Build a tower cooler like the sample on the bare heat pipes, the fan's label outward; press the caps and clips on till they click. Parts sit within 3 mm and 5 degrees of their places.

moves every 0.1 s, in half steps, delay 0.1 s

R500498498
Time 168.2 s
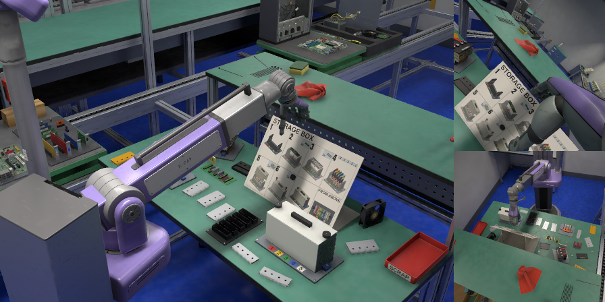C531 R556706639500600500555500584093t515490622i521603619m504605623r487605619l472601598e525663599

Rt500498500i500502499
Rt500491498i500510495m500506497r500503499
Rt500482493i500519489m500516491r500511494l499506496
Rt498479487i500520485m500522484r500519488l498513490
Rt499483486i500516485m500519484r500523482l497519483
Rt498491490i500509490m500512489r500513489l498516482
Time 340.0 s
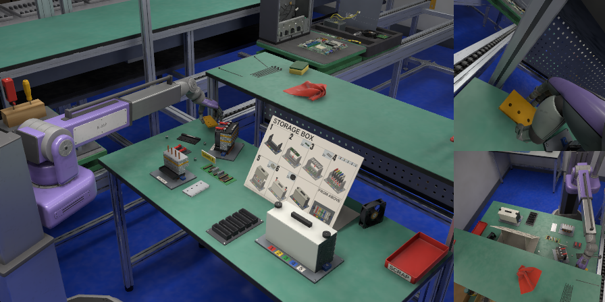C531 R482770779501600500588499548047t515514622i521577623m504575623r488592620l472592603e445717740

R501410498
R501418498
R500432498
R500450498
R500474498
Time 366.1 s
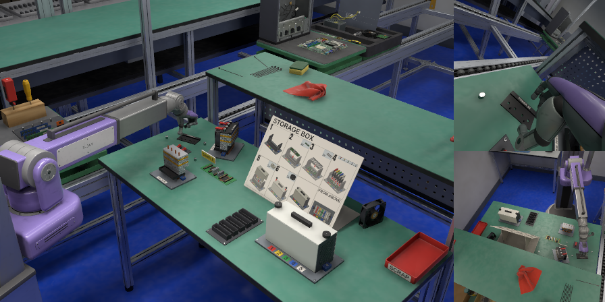C531 R455776753500600500544500590034t515511611i515584613m506536587r492531578l481533570e434722705

R499514513500508500500
hold
hold
R501498498
hold
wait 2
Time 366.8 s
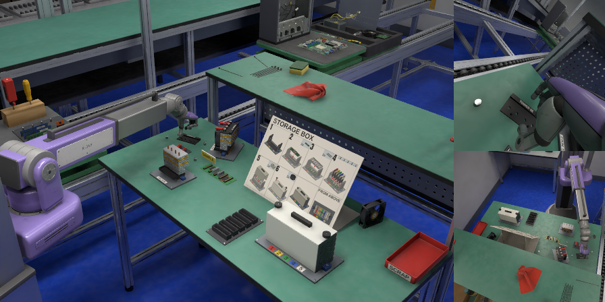C531 R455778755500600500547500588034t515511611i515584613m506536587r492531578l481533570e434724707

hold
R501496496
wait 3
R506512500500502500500
R513526503502504500500
R514530505
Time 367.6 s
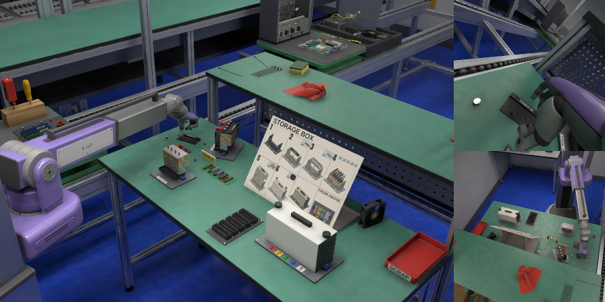C531 R456780755500600499548500588034t515511611i515584613m506536587r492531578l481533570e434725707

R509524502
R504520499500502500500
R501520498
R500520500
R500518498
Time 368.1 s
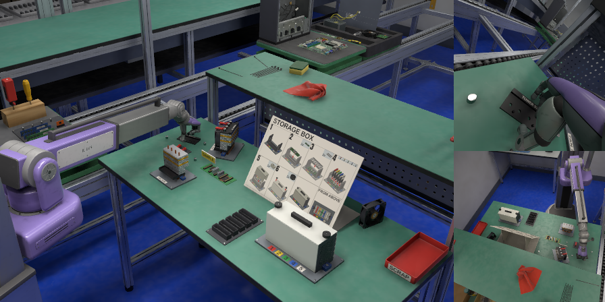C531 R458787756500600500550500587034t515511611i515584613m506536587r492531578l481533570e435732708

hold
R500504498
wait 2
Rt500504496i500496495
R501506498t501506496i501495493
Rt501505496i501495494
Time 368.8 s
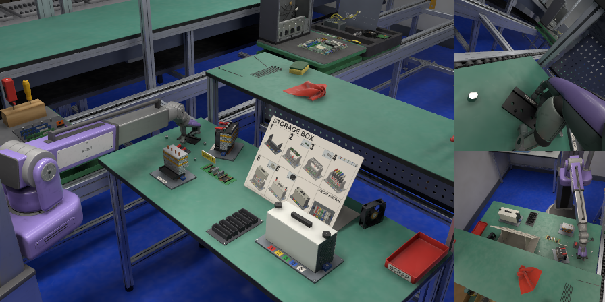C531 R458788756500600500550500587033t515512610i515584611m506536587r492531578l481533570e435733708

R500500498t500501500i500498500m500500499l501500500
R500500498t500504499i500496499m500498496r500499496l501499497
R500500498l502499496
R500502498m500498496r500499496
R500502498m500498496r500499496l501499496
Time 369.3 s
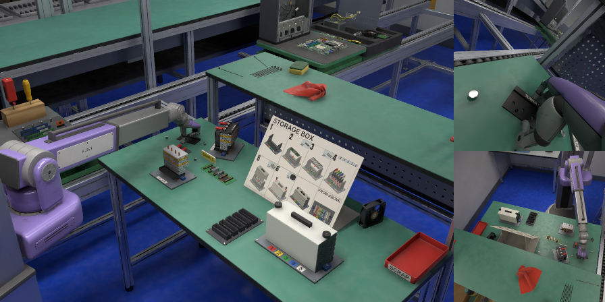C531 R458789756500600500550500587024t515517607i516578606m506535584r492531575l482532568e435734708

Rt501503500m500498496r500499496l501499496
R501504498m500499496r500499496
Rm500500497r500499496l501500498
R500506498
Rm500500497
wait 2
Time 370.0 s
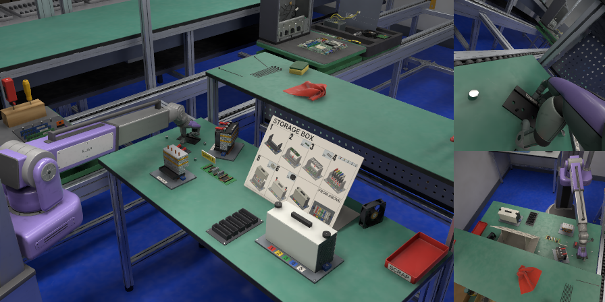C531 R458790756500600500550500587023t516518606i516579606m506533576r492529569l483531562e435734709

Rt500501500m499499500r499501498
Rm499499500
hold
Rm500499500
hold
Ri500498499m500499500
Rm500499500
Rm500499500
Rm500499500
Rm500499500
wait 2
R502498500m500499501
R502490500
R502484500
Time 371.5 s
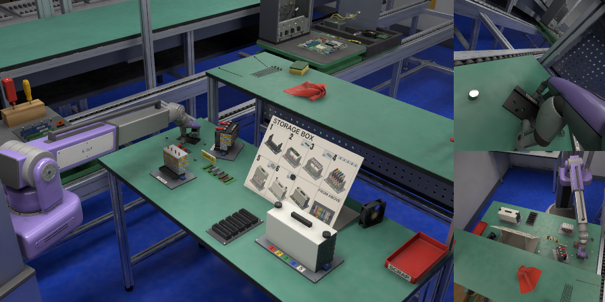C531 R458789756500600500550500587021t516518606i516579605m506529576r492530569l483531561e435734709

R500480498m500500501
R500478498i500499500
R500476498m500500501
R500474498m500500501
R499470496
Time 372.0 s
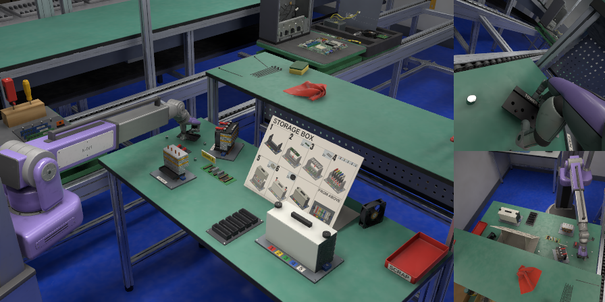C531 R458784756500600500550500587021t516518606i516579605m506529577r492530569l483531561e435729708

R499470496
R501472498
R502480500
hold
hold
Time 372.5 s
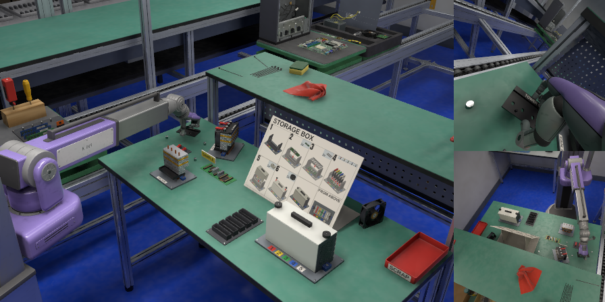C531 R458779756500600500550500587021t516518606i516579605m506529578r492530569l483531561e435725708

hold
R498490476500502500500
R496478452500506502500
R493466425499510502500
R493458409499512502500
R493454399498512500500
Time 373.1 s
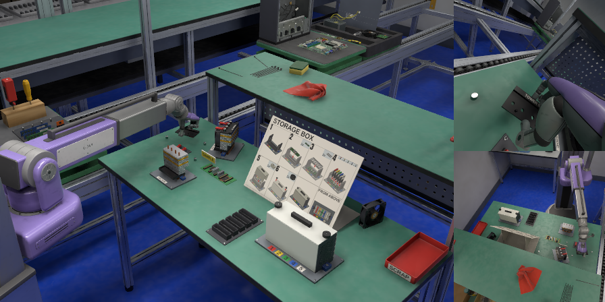C531 R457775746499600500554501584021t516518606i516579605m506529578r492530569l483531561e432720696

R493454399498512500500
R491456399499512502500
R493454399499512502500
R492452397497514503500
R492454397497514503500
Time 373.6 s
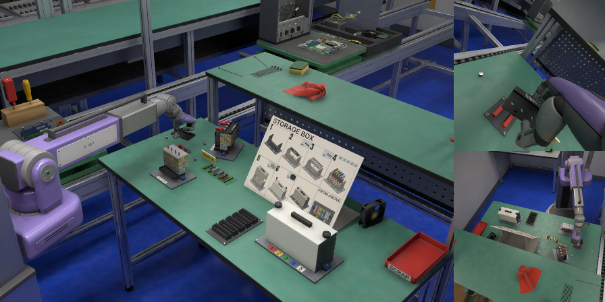C531 R454764721498600499562502578021t516518606i516579605m506529578r492530569l483531561e427710674

R491454399497514503500
R493454399499512502500
R493458401499512502500
R492464405499512502500
R493480417496512501500
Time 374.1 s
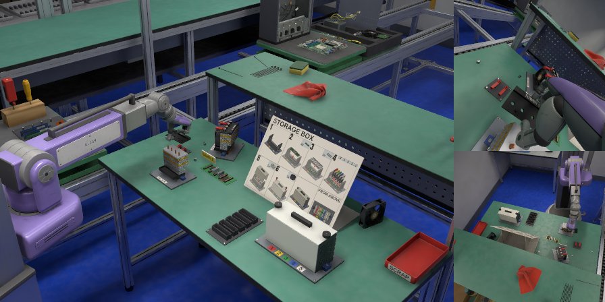C531 R451753696496600499571504571021t516518606i516579605m506529578r492530569l483531561e421701652

R496498435498508500500
R498514459498504500500
R499518480
R500512494
hold
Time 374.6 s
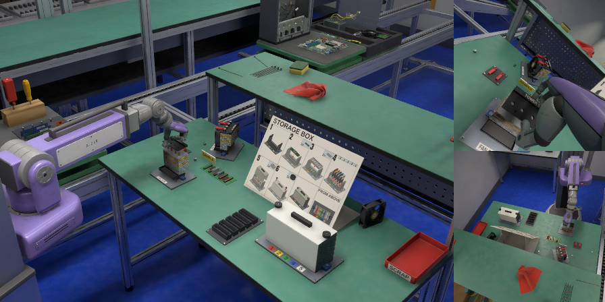C531 R450754684495600498574505567021t516518606i516579605m506529578r492530569l483531561e419702644

R500500498
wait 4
R500500500
hold
hold
hold
R500504500500502500500
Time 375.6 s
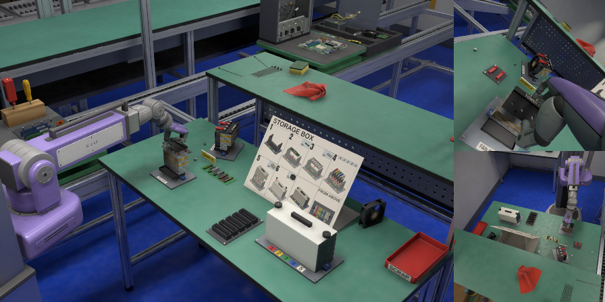C531 R450755684495600497574505567021t516518606i516579605m506529578r492530569l483531561e419702644

R500512500
R500514500502502501500
R501512498
R501510498
R500508498
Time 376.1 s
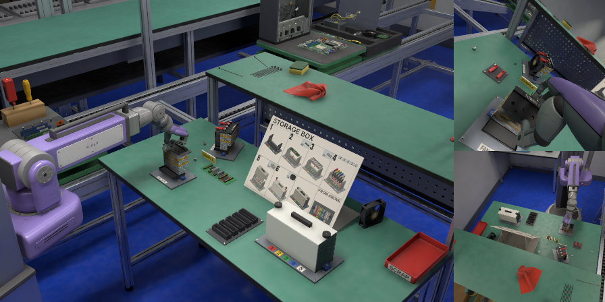C531 R450758684494600498575505566021t516518606i516579605m506529578r492530569l483531561e419705644

R500504498
hold
hold
R500504500
R500508500
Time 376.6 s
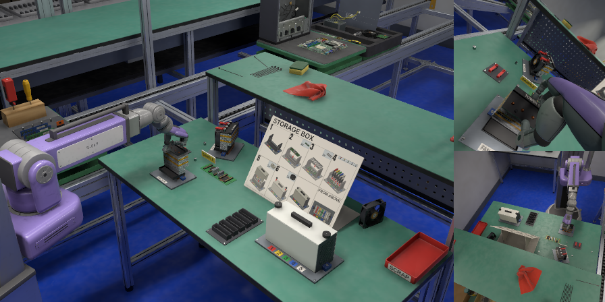C531 R450759684494600498575505566021t515518606i516579605m506529578r492530569l483531561e419706644

R500510498
R500508498
hold
hold
hold
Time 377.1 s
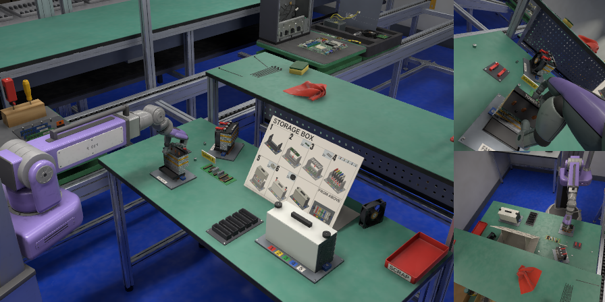C531 R450761684494600498575505566021t515518606i516579605m506529578r492530569l483531561e419707644

R501500498i500499500r500500499
Rt499500500i500499500r500500501l501500500
Rt500499500i500501500r499500500l499500500
Ri500501501r500500499l499500500
Rt500498501i500502502r500500499l501500500
Rt499497501i499502502l501500500
Rt499495505i499505507m500501501r500500501l501500501
Rt499494506m500504505r500501503l500501505
Rt500496505m501505507r500501506l500501506
Rr499501506
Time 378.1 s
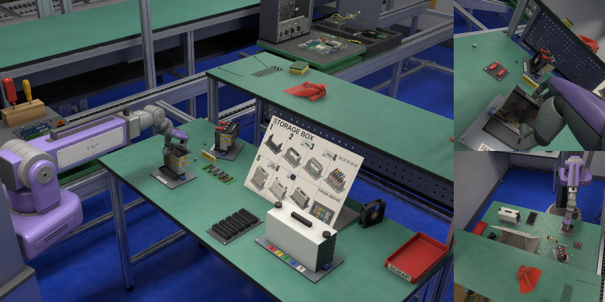C531 R450761684494600498575505566031t514512611i515584612m506530580r492530570l482531562e419708644

Rm500503504l500501504
Rm500502502r500501503
Rl500501502
Rm500501501l500501502
Rl500501502
R500496498l500500502
R500480498
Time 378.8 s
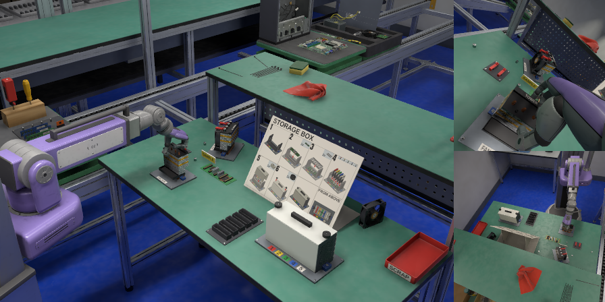C531 R450761684494600498575505566035t515510613i515585613m506536587r492532578l482532570e419707644

R500464500
R500458500
R500464498
R500478498
hold
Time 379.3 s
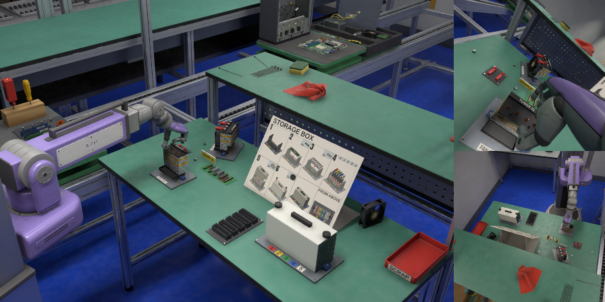C531 R450753684494600498575505566035t515510613i515585613m506536587r492532578l482532571e419701644

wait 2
Rt500499500i500501501
Rt501496503i500505504
Rt501489507i500512506
Rt500484508i500512505
Rt498486505i501509502
Rt502491502i501507499
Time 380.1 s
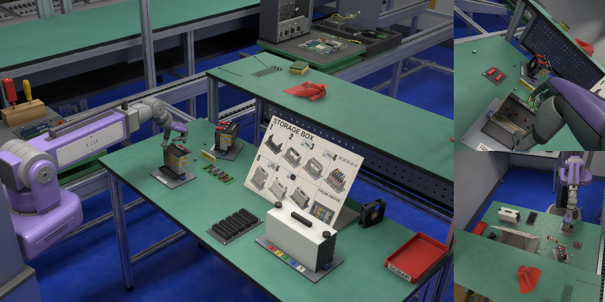C531 R450753685494600498575505566056t515496621i515598620m506536587r492532578l482532571e419701644

Rt501496500
Rt500498500
hold
R504490507500498500500t499503500i499497501
R509478520500494498500t500507500i500493502
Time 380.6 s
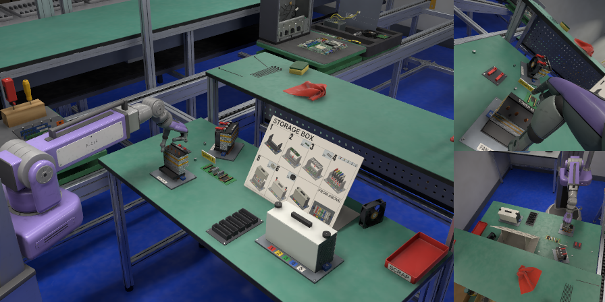C531 R450753685494600498575505566064t515491622i516603619m506536587r492532578l482532571e419701645

R519472543500488498500t500510500i500491503
R529478565501484498500t500510499i500490502
R537490581501480498500t500510500i500492502
R539498587501478498500t500510500i500492502
R540502591501476498500t500510500i500493501
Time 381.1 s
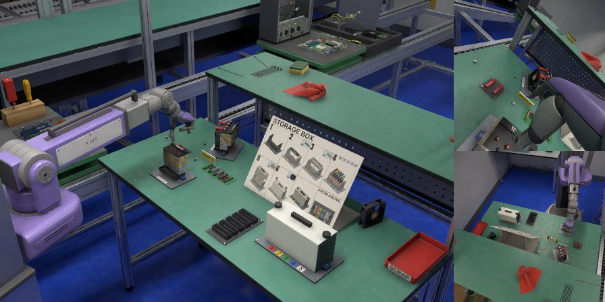C531 R457749699496600497566504575044t515504622i515590622m506536587r492532578l482532571e426698655

R541506595504476499500t500508500i500491501
R541510595504474499500t500506500i500490500
R542516592503474497500t500505500i500490500
R540522591503476497500t500505500i499490500
R538530585503478497500t500506500i499490500
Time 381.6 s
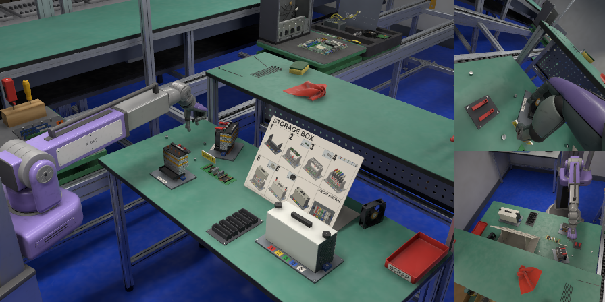C531 R468752723498600498548503588025t515516622i516575623m506536587r492532578l482532571e442700676

R534538576504480499500t500507500i500495500
R529548567502482500500t500507500i500496500
R524558554502486500500t500504500
R519562543502490500500t500504500
R513564528502492500500t500502499i500497500
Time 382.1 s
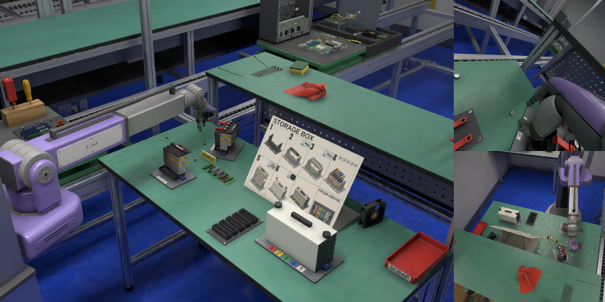C531 R475764741499600499534501594012t515525622i515567623m506536587r492532578l482532571e454710693

R508562516t500506498i501493499m500499497r500499497l501500498
R506556507502498500500t500502500i500501500m500501500r499500500l501500500
R503540503i500503500m500501501
R502522500t500500501r500500501
R500508498
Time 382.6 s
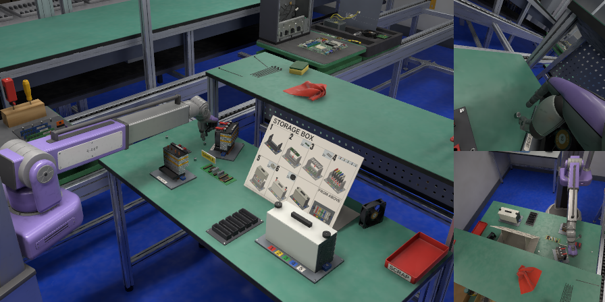C531 R477778745499600500531501595008t515528622i515566623m506537587r491531578l482532570e458723698

Ri500498500
hold
hold
Ri500501500
hold
hold
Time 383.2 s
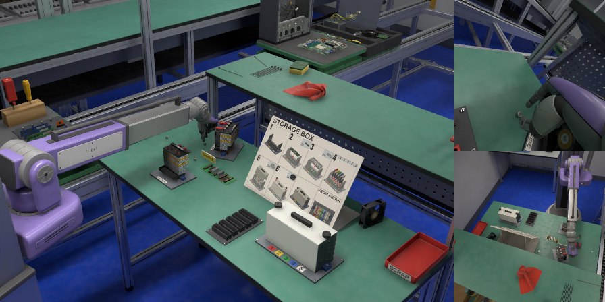C531 R477778745500600500531500595007t515529622i516565623m506537587r491531579l482532570e457724698

hold
hold
R500508498
R498520499501498498500
R498526499
R497524497
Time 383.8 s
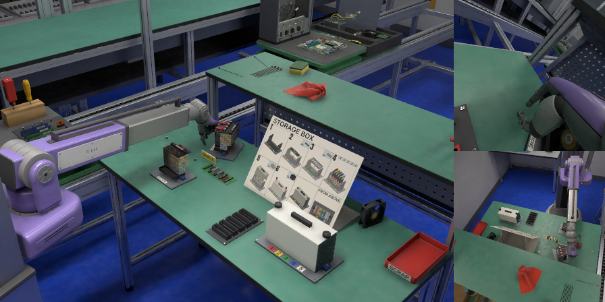C531 R477781745501600500530500595008t515529622i516566623m506537587r491531579l482532570e457726697

R499520496
R500514498
R500508498
hold
hold
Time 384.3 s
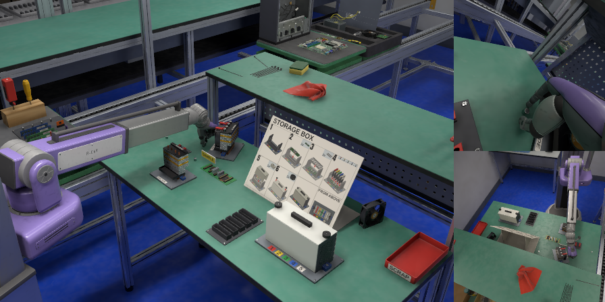C531 R477785745501600500530500595007t515529622i516566623m506537587r491531579l482532570e457730697

Rt500504500
Rt500505500i500499500
Rt500506500
Rt500506499
Rt500506499i500499500
Rt500506500i500498500
Rt500505500
Rt500506499i500496499
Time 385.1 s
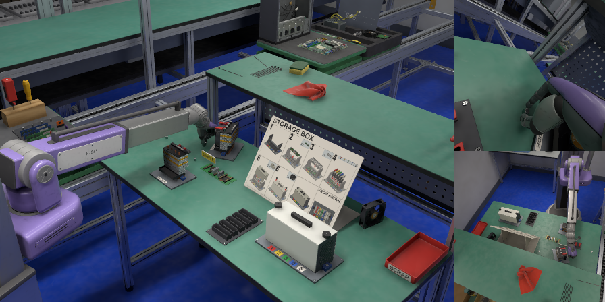C531 R477785745501600500530500595001t515535623i516564622m506537587r491531579l482532570e457730697

Rt500507499i501495499
Ri500498500
Rt500504499i499505501r500500499
Rt501508496i500499500m500499497r500499497l501500498
Rt501512495i501493498m500498496r500499496l501499496
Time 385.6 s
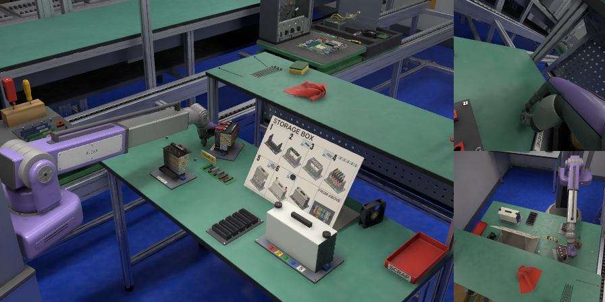C531 R477785745501600500530500595000t515538623i515564622m506537587r491531578l482532570e457730697

Rt501511496i501491498m500498496r500499496l502499496
Rm500498496r500499496l502499496
Rm500498496r500499496l502500496
Rt500509497m500498496r500499496l501499496
Rm501498496r500499496l501499496
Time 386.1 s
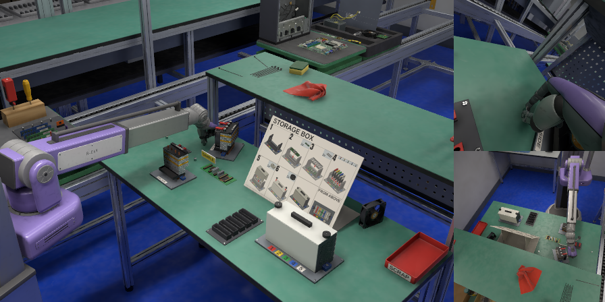C531 R477785745501600500530500595000t516541621i516563622m506535582r492530573l484531563e457730697

Rm501499496r500499496l500500497
Rm500499496r500498500
Rr500498499
hold
Rr500499500
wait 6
R500492498
R500486498
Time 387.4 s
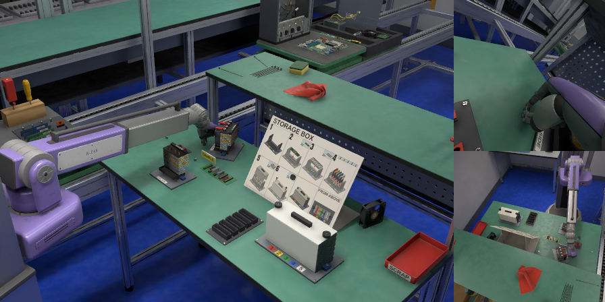C531 R477785745501600500530500595000t515541622i516563622m506534578r492527570l484530560e457730697

R500476498
R500470498
R502470500
R502476500
R500486498
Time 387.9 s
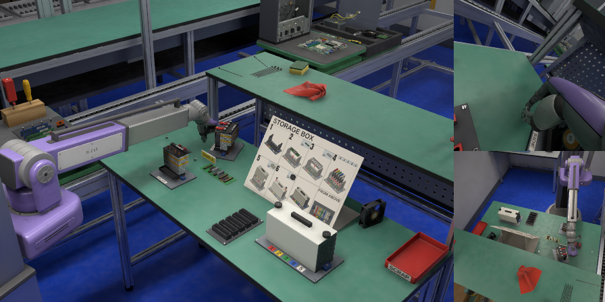C531 R477780745501600500530500595000t515541622i516563622m506534578r492527570l484530560e457725697

hold
hold
hold
R499476494500502500500
R495452487500504500500
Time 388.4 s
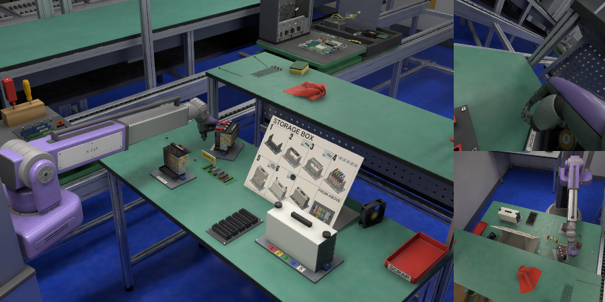C531 R477778745501600500530500595000t515541622i516563622m506534578r492527570l484530560e457724697

R482434470500508500500
R471434452500512500500
R460442432500516500500
R453450421500520500500
R447458412500522500500
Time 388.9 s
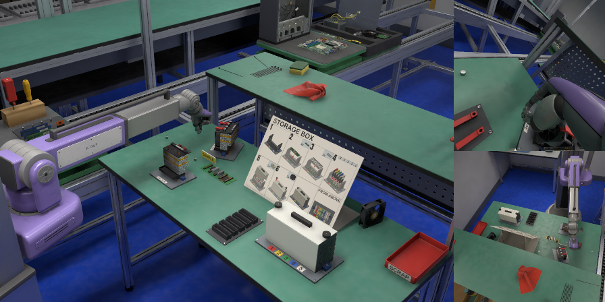C531 R469763732501600500541499591000t515541622i516563622m506534578r492527570l484530560e446711685

R446460411498524500500
R446462411498524500500
R446462409498524500500
R445460407500522500500
R446460409500522500500
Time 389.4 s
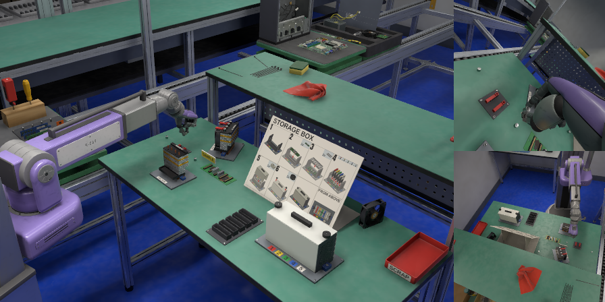C531 R456755712501600500557500582000t515541622i516563622m506534578r492527570l484530560e430704669

R447466412498522500500
R450472416498522500500
R456486426498520500500
R466504440498516500500
R478516462
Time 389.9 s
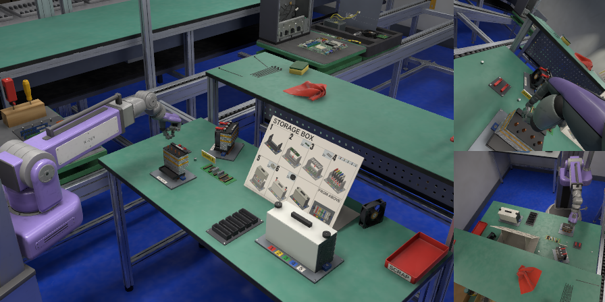C531 R444748692501600500571499570000t515541622i516563622m506534578r492527570l484530560e413698650

R489520482498504500500
R499514494
hold
hold
hold
hold
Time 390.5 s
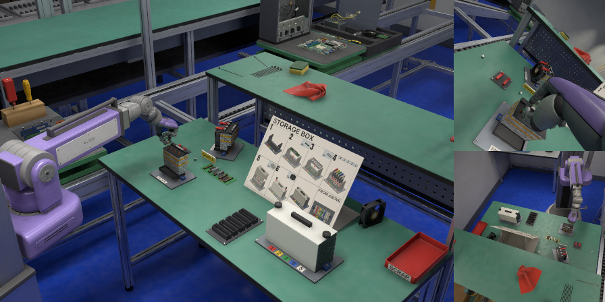C531 R442752689501600499573500568000t515541622i516563622m506534578r492527570l484530560e410701646

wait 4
R500504502502500501500
R501510504
R502510501
R502508500
R500508498
R500508498
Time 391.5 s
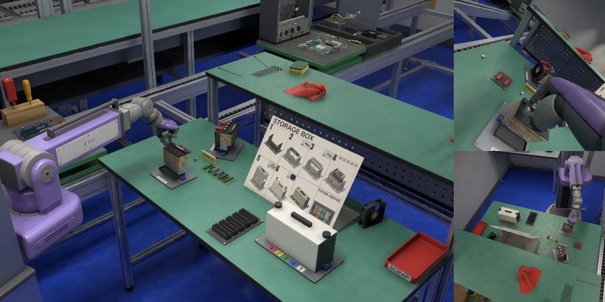C531 R442754689500600500573500568000t515541622i516563622m506534578r492527570l484530560e410703647

R500506498
R502504500
R500502500
hold
R500500498
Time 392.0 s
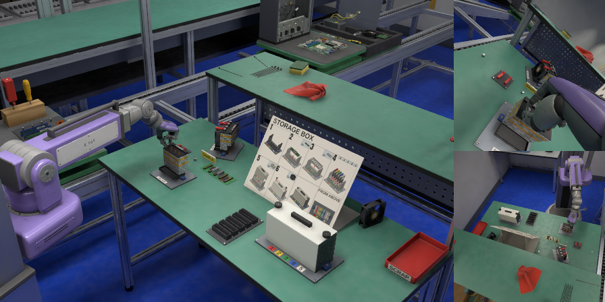C531 R442755689500600500573500568000t515541622i516562622m506534578r492527570l484530560e410704647

hold
hold
Rt500505498i500496499
Rt500499500i500499500m500500501
Ri500501500m500499500
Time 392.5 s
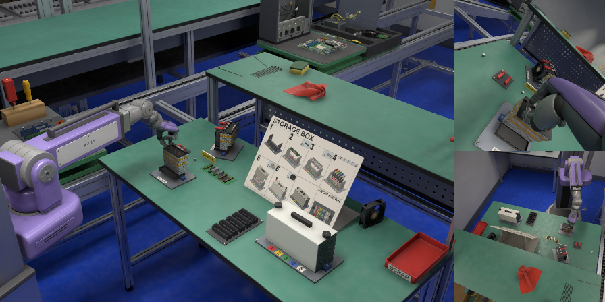C531 R442756689500600500573500568000t515540622i516563622m506534578r492527570l484530560e410704647

Rm500500499
Rt500499500i500501500m500500499
Ri500501500
Rt500495500i500505500m500500501l500500501
Rt500490500i499509501m500501504r500502504l499501506
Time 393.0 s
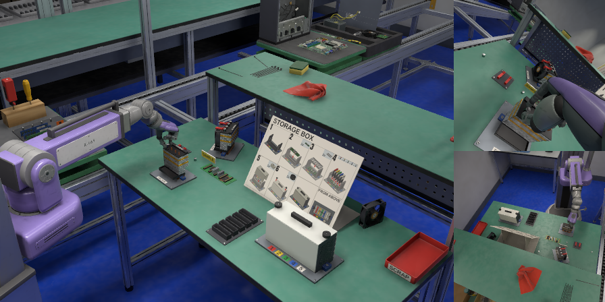C531 R442756689500600500573500568000t515538622i516565622m506534578r492527570l484530560e410704647

Rt500489500m500501505r500503505l499501507
Rm500501505l499501506
R502498500i500505500m500501504r499502503l499501506
Ri500506500m500501503l500500504
Rt501499500i500508500m500501502r500501502l500501502
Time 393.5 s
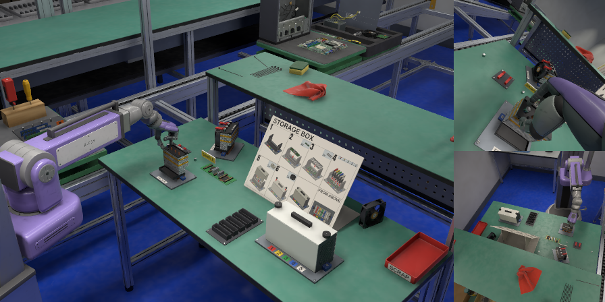C531 R442755689500600500573500568011t514527622i515569623m506535585r491530577l482532568e410704647

Ri499509500r500501501l500501502
Ri499509500m500500501
Ri499510500
Ri499511500
hold
Ri499512500
R502496501t500502500i499507500
R502476501i499500500
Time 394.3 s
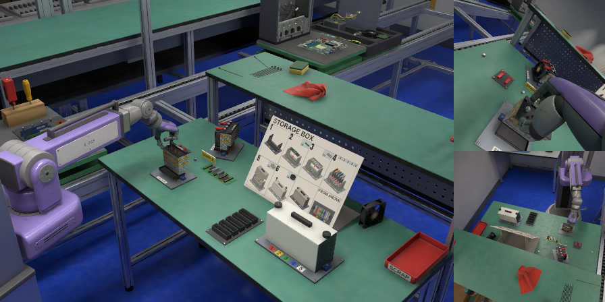C531 R441755689500600500573500568012t515526622i516571622m506536587r491531579l482532570e410704647

R501458506t500502500
R497462530500504500500i500498500
R491484560500508500500i500498500
R487514586500510500500
R485536597500510500500
